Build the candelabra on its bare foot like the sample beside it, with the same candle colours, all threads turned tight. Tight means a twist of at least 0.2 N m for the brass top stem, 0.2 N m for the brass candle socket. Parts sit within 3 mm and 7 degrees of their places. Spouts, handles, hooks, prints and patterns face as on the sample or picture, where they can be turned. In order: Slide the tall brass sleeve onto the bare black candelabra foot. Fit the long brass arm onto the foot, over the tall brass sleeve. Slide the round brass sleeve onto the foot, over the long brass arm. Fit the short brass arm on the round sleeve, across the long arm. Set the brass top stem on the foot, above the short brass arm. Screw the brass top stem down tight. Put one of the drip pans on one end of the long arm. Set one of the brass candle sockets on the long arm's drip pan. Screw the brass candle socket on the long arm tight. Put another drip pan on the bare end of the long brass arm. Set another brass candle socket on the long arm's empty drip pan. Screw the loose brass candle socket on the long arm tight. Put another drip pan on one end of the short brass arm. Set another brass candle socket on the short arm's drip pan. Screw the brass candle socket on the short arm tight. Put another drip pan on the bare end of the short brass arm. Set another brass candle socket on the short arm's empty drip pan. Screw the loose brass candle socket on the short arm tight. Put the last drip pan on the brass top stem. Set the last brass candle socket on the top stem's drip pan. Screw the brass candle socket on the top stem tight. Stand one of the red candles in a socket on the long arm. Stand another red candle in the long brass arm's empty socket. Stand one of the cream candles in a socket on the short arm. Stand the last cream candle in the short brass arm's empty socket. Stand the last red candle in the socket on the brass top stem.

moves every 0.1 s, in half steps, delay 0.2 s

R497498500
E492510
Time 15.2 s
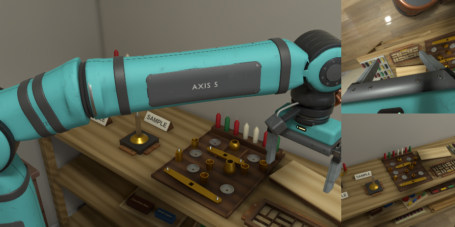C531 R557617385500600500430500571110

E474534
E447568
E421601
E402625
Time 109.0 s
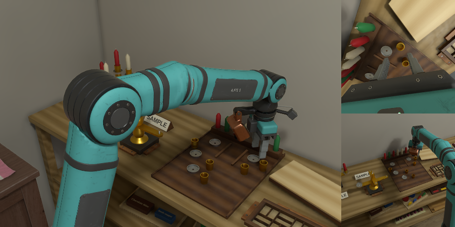C531 R567679484499600500519501402050

hold
hold
hold
hold
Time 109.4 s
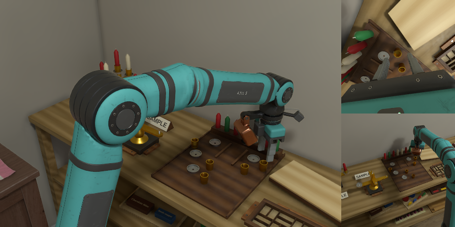C531 R571680483500600500523500403050

hold
R496498501
hold
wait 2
R498512500500500500489
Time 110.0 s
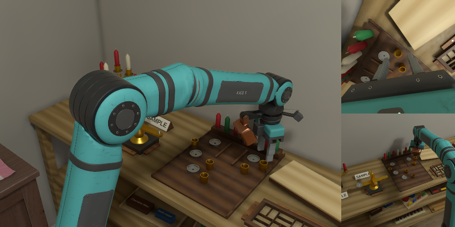C531 R570680483500600500523500403050

R500526500
R500540500
R500544500
R498540500
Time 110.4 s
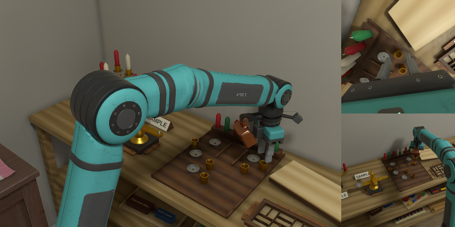C531 R571683483500600500523500403039

R498530500
R498516500
hold
hold
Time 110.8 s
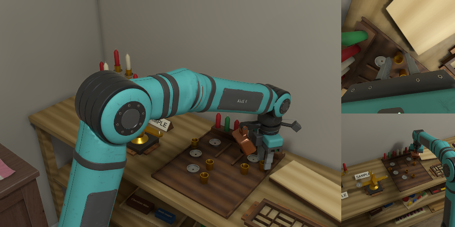C531 R571690483500600500523500403039

hold
R498498500500500500461
hold
hold
hold
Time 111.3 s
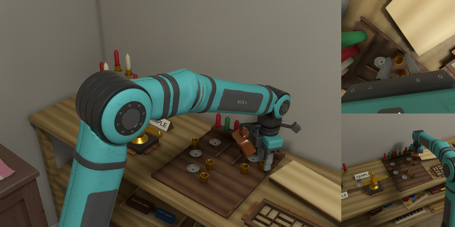C531 R571690483500600500523500403025

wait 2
R494476501500498500500
R482454506500496500500
R452436519502490500500
R419438536500484500500
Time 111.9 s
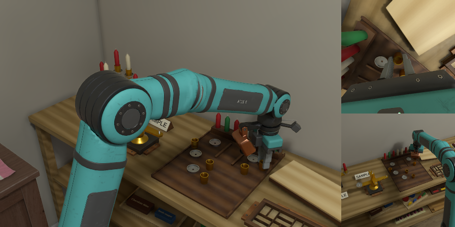C531 R570689483500600500524500403025

R397442547500480500500
R387450552500478500500
R386452551502476501500
R385454552502476501500
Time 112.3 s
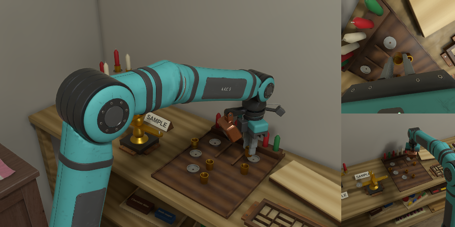C531 R556678490500600500533499406025

R386452553500476500500
R384454553500476500500
R385454552500476500500
R385452551501476503500
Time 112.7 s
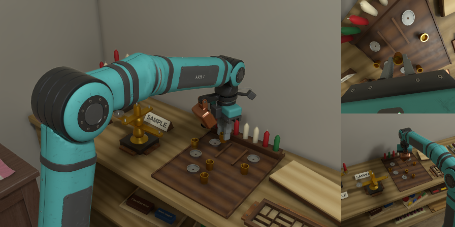C531 R534670500501600500548499412025

R386452551501478503500
R388452552502478501500
R387454551502476501500
R386454553502476501500
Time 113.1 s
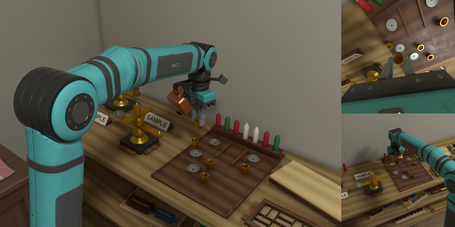C531 R516663508500600500558500419025

R386454552499476502500
R386454552500476500500
R386454549501476501500
R385454549501476501500
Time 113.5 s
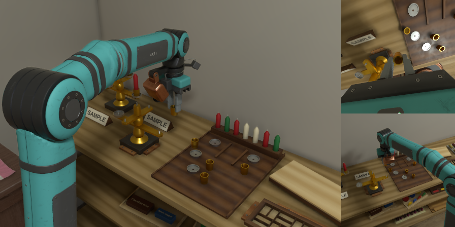C531 R496655518500600500570499428025

R386456551501476501500
R387466552500476500500
R387494551501478502500
R392528549501478502500
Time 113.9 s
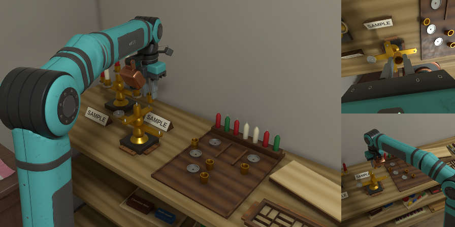C531 R473647528501600500581499441025

R396554547501478502500
R404564542501480502500
R420556533501484502500
R441542525501488502500
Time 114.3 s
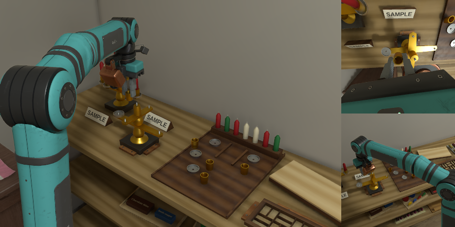C531 R457653536500600500587500451025

R466524513
R487512504500496500500
hold
hold
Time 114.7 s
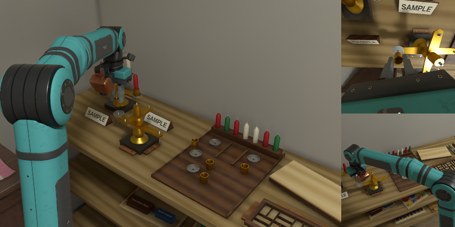C531 R447660541500600500590500457025

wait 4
R502496495
hold
hold
hold
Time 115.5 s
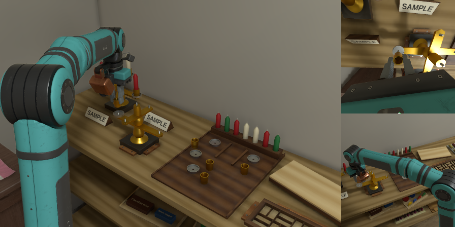C531 R447661541500600500590500457025

hold
R499512498
R498526501
R498534501
R500530500
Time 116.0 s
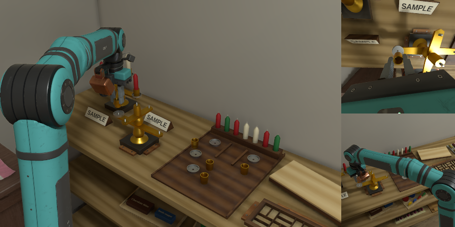C531 R447661541500600500590500457025

R501522497
R500516496
R500510496
hold
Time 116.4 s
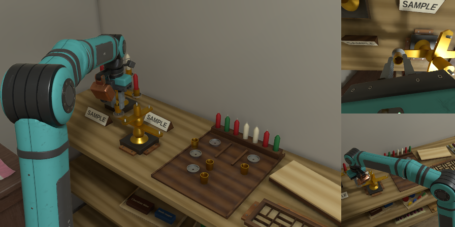C531 R447667541500600500590500457025

R501498497
hold
hold
R501498497500546500500
R501500497500592500500
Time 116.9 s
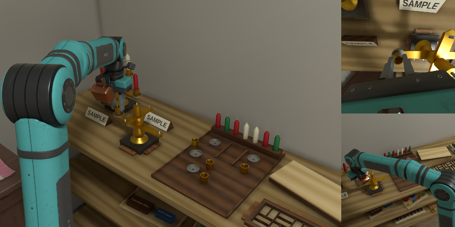C531 R447669541500600500590500457025

R501500497500626500500
R500500497500632500500
R500500497500632500500
R499500497500634500500
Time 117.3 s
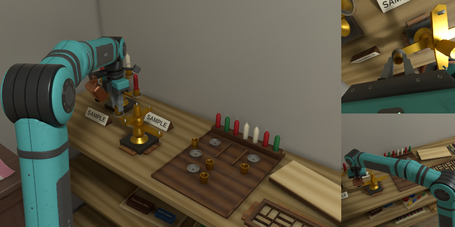C531 R447669541500600500547500412025

R499500498500634500500
R498500498500634500500
R500500498500634500500
R499500498500634500500
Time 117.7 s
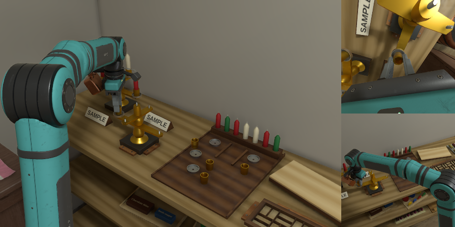C531 R447669541500600500478500402025

R499500498500634500500
R499500499501634499500
R500500497501634498500
R499498497500634500500
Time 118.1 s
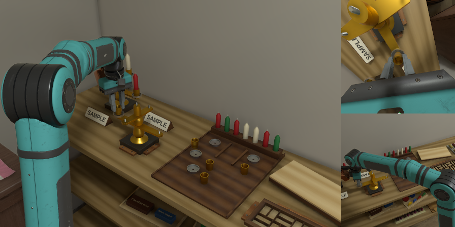C531 R447669541500600500409500458025

R500498498500634500500
R500498498500634500500
R500498498500632500500
R499498498500632500500
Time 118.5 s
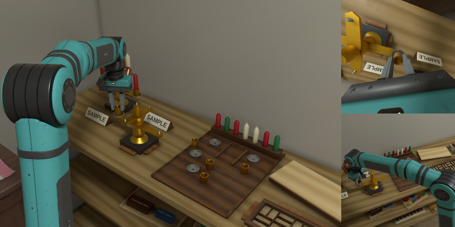C531 R447669541500600500404500528025

R499498498500632500500
R501498499500634500500
R501500498500634500500
R501500498500634500500
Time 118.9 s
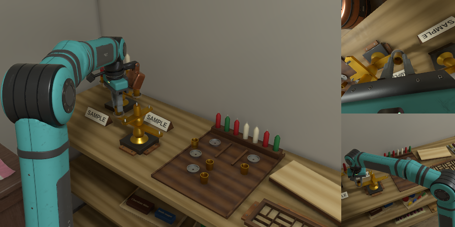C531 R447669541500600500464500593025

R500498498500634500500
R500498498500634500500
R500498498500632500500
R501498497500632500500
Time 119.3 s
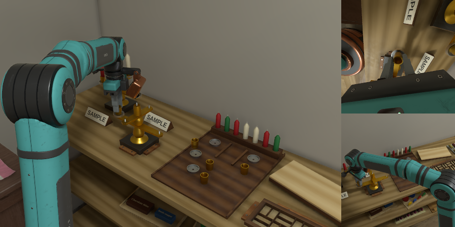C531 R447669541500600500544500590025

R500500497500632500500
R500500497500626500500
R501500498500588500500
R501498498500544500500
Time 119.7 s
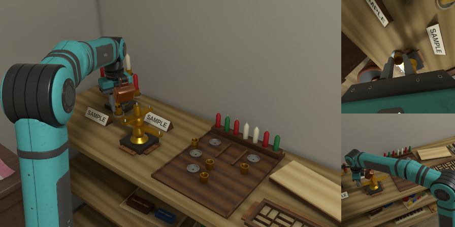C531 R447669541500600500595500531025

hold
R500498498500502500500
hold
R500500498500492500511
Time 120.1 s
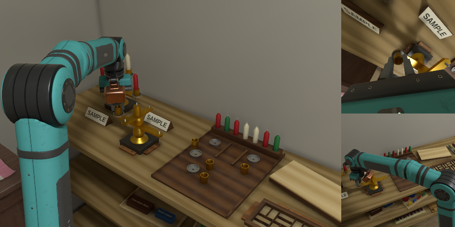C531 R447669541500600500599500512025

R500498498500454500500
R500496498500410500500
R499494496500378500500
R499494496500366500500
R499496497500364500500
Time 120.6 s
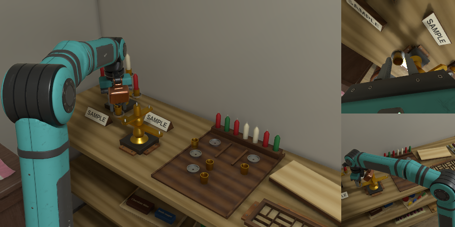C531 R447669541500600500594500534036

R500496497500364500500
R499498498500364500500
R499498498502364499500
R500498498502364500500
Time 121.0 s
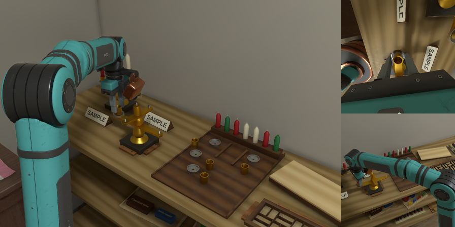C531 R447669541500600499538501592036

R500496496502364500500
R501496496500364500500
R501496498500364500500
R501498498500364500500
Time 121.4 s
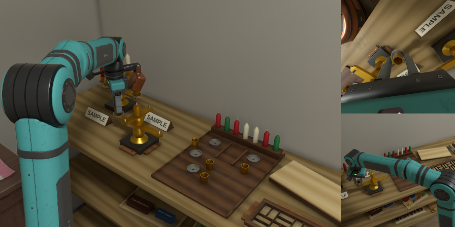C531 R447669541500600500457500590036

R500498497500364500500
R501498497500364500500
R499496498500364500500
R500496498500364502500
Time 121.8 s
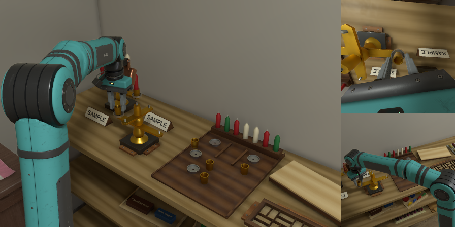C531 R447669541500600500402500519036

R500496498500364502500
R501496496500364500500
R499498497500364500500
R500498497500364500500
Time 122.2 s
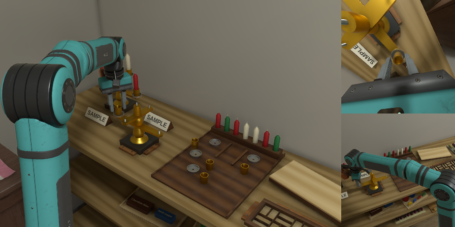C531 R447669541500600500414500448036

R499498498500366500500
R501496497500366500500
R500496498500364500500
R500496498500364500500
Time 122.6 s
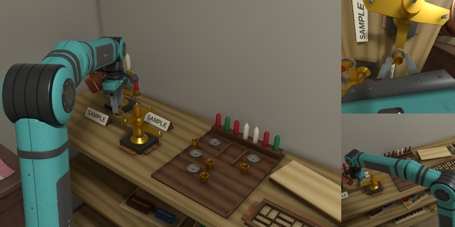C531 R447669541500600500481500402036

R500498498500364500500
R499498497500364500500
R500498497500372500500
R500496497500410500500
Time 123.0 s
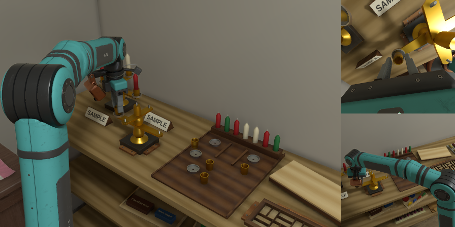C531 R447669541500600500559500420036

hold
hold
hold
R499498498500500500500
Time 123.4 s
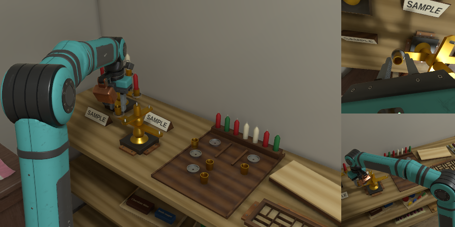C531 R447669541500600500594500467036

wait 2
R499496496500546500464
R499496496500592500500
R499496498500628500500
R501496497500636500500
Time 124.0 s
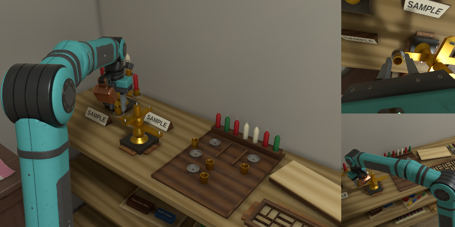C531 R447669541500600500593500463030

R500496497500636500500
R499496497500636500500
R499496497500636500500
R500496498500636500500
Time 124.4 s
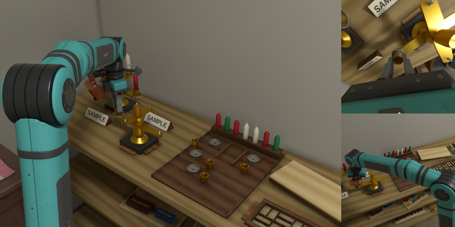C531 R447669541500600500538500407025

R500496498500636500500
R500496498500636500500
R499496498500636500500
R499496498500636500500
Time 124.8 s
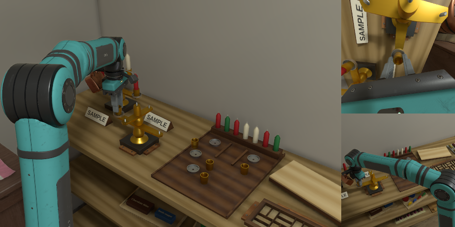C531 R447669541500600500448500415025

R500496497500636500500
R499496497500636500500
R501496498500636500500
R500496498500636500500
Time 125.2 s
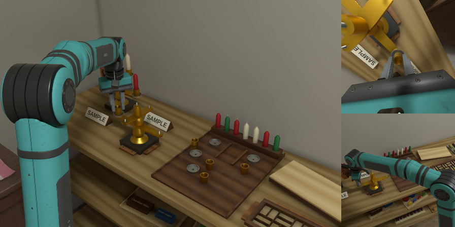C531 R447669541500600500404500471025

R500496498500636500500
R499498498500636500500
R499496498500636500500
R500496497500636500500
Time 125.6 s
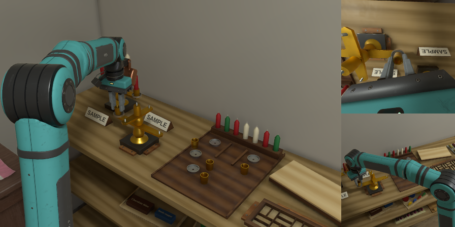C531 R447669541500600500414500552025

R500496497500636500500
R501496498500636500500
R500496498500636500500
R500496498500636500500
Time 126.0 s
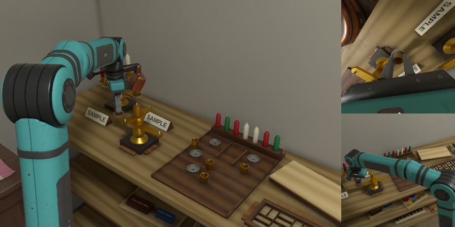C531 R447669541500600500481500598025

R500496498500636500500
R499496498500636500500
R500496497500636500500
R500496497500628500500
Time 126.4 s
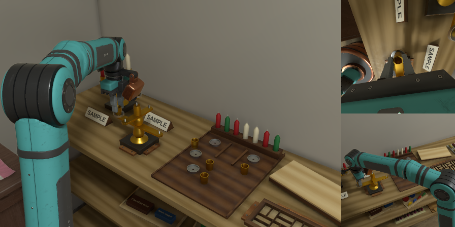C531 R447669541500600500560500580025

R499496497500590500500
hold
hold
hold
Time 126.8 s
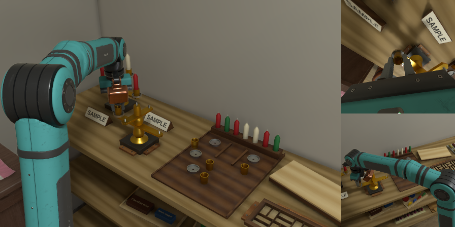C531 R447669541500600500599500517025

hold
R500496498500454500511
R500496498500408500500
R500498498500372500500
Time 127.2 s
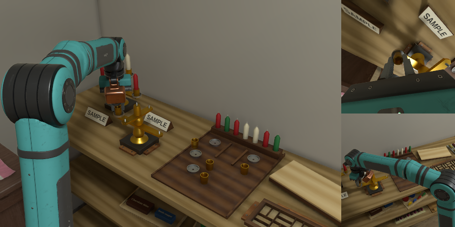C531 R447669541500600500599500512025

R501498498500366500500
R499498497500364500500
R500496497500364500500
R499498496502364499500
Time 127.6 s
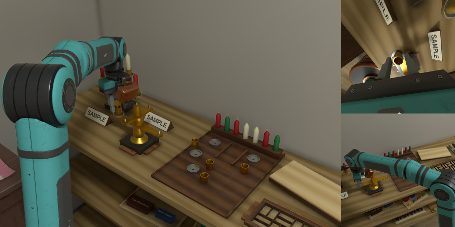C531 R447669541500600500572500569036

R501498497502364499500
R499498496502364500500
R500496498500364500500
R499496498500364500500
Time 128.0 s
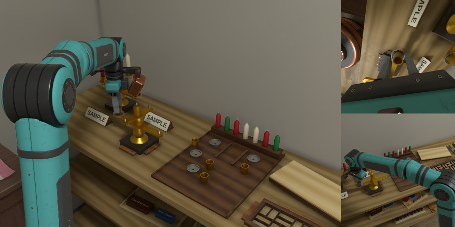C531 R447669541500600500498500600036

R501496498500364500500
R500498497500364500500
R500496497500364500500
R501496497500364500500
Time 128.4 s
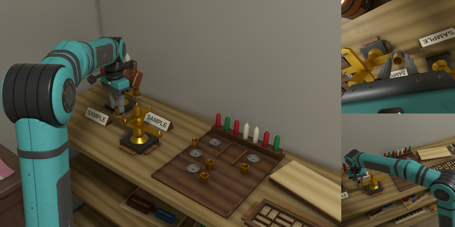C531 R447669541500600500424500565036

R501496498501364502500
R500498498500364502500
R500498498500364500500
R499498497500366500500
